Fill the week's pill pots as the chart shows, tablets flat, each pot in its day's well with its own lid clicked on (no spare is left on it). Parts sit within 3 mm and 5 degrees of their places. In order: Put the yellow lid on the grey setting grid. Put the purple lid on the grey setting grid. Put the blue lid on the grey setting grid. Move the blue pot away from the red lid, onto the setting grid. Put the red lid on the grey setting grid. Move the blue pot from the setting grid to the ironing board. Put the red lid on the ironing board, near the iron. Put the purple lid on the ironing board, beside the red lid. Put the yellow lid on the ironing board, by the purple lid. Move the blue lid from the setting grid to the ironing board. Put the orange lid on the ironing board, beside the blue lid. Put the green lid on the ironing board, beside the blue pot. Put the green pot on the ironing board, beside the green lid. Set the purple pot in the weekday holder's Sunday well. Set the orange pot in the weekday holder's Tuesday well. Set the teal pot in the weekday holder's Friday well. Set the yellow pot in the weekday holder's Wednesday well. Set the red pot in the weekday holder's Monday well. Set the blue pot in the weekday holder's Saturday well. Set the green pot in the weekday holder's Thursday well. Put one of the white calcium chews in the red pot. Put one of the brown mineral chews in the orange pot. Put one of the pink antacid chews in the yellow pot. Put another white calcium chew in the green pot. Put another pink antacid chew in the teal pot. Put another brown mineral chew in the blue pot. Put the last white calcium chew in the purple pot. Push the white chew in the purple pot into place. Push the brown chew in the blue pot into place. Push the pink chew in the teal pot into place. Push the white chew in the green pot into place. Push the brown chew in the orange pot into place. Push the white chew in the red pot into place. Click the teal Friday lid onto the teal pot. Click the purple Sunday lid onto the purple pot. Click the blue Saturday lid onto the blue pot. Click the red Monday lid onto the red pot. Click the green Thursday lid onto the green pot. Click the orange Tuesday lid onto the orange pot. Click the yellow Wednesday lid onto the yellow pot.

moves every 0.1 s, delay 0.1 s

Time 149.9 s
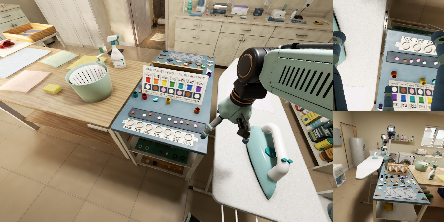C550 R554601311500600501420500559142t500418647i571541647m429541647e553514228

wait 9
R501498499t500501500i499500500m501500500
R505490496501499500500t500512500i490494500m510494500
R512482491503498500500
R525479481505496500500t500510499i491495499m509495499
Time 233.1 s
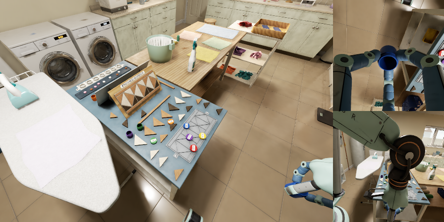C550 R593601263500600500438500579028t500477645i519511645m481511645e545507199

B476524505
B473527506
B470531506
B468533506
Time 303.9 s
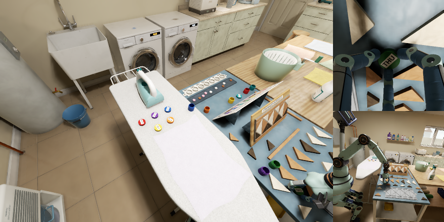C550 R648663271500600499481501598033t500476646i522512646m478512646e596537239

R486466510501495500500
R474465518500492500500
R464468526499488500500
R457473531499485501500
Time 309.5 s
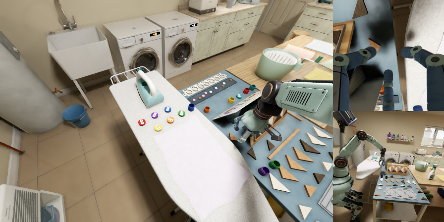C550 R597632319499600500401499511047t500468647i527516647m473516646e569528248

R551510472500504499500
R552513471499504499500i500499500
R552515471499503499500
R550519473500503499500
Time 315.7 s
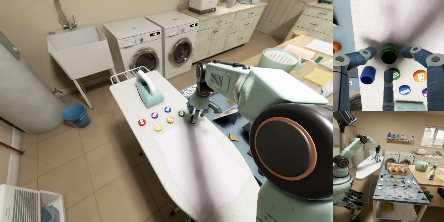C550 R541626345500600500401500483047t500469647i527516646m473516646e547536263

R538496473500509500500
R546501468500509500500
R549504467500509500500
R548507467499509500500
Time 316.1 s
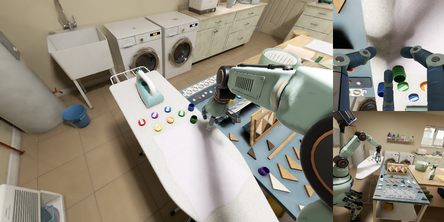C550 R560626332500600501400500497047t500469647i527516646m473516646e555528253

R548509467499509499500
R548510467500508499500
R549510467500508500500
R549512466499508500500
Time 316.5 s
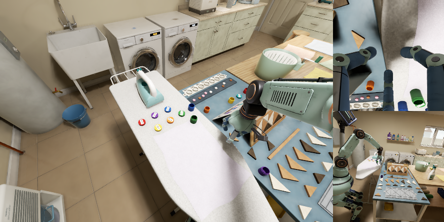C550 R582631317499600501400499510047t500469647i527516646m473516646e563524245

R548514467499507499500
R547516468500505499500
R547518467500504499500
R545521466499503499500
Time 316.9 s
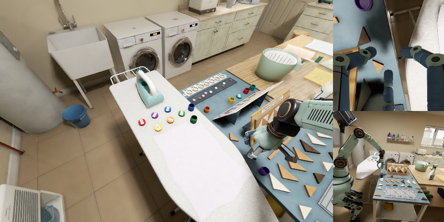C550 R603638303500600501402499518047t500469647i527516646m473516646e570524241

R541524468499502499500
R532523475
R520518483
R510511490
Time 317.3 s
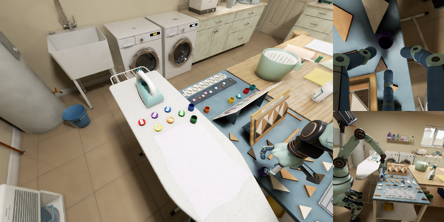C550 R617647291500600500402500520047t500469647i527516646m473516646e577527241

R503504497
hold
hold
R500509501
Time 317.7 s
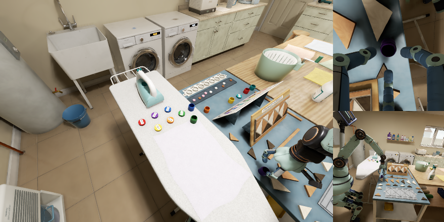C550 R618648290500600500402500520047t500469647i527516646m473516646e578527241

R500518500
R500521500
R500519500t500506500i496498501m504498501
R500514500i491495501m509495501
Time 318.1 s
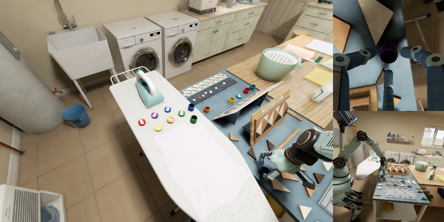C550 R618657291500600500402500520045t500470647i527515646m473515646e581531245

R500508500t500506500i496498500m505497500
R500504499t500505500i495497500m505497500
Rt500508497i490494496m509495496
Rt500517492i479487488m521488488
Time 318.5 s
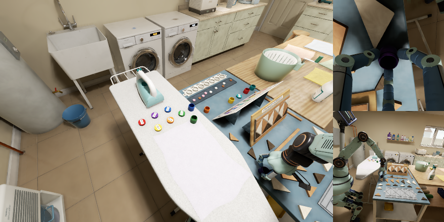C550 R618659290500600500402501520032t500476647i521512647m479512647e582532246

Rt500522488i472484482m528484482
Rt500518492i477487487m523487487
Rt500513494i483489491m518490491
R500498500t500514494i482488490m519490490
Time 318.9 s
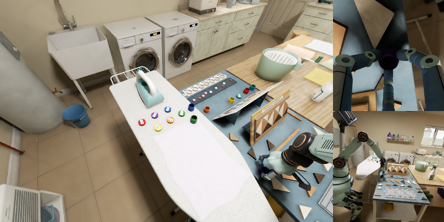C550 R618659290500600500402501520030t500477646i519512646m480511646e582532246

R500486500
R499471500i481488489m520489489
R498454498500502500500t500515493
R496443496500505500500
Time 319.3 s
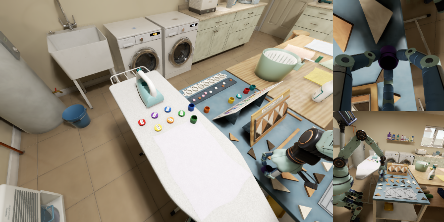C550 R618647290501600500402501521030t500477646i519512646m480511646e577526240

R493439493500508500500t500518492i478486487m523488487
R491441490500511501500t500520491i475485485m526487485
R488443487500514501500t500522489i473483482m529485482
R485445484499517501500
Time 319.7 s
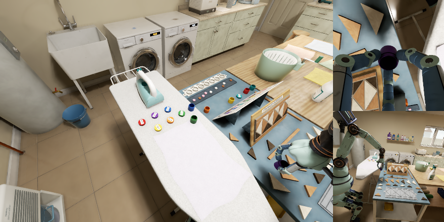C550 R614621286501600501407500537029t500477646i519512646m480511646e566515226

R482449481499520500500i474484483m528485483
R481454479499522500500m528486483
R479458476499525501500
R478463475499526501500
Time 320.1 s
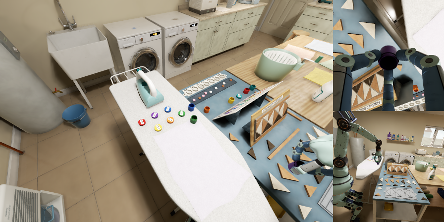C550 R605600276501600500424500565029t500478646i519512646m480511646e555509212

R476467474500528501500
R476474474499527501500
R480484478499522500500
R486494485499516500500
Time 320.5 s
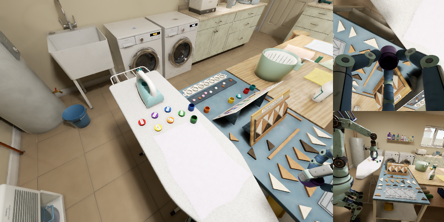C550 R595589266501600500454500589029t500478646i519512646m480511646e544507198

R493499493499509501500
Rt500519491i476485486m525487486
Rt500515494i481488490m520490490
hold
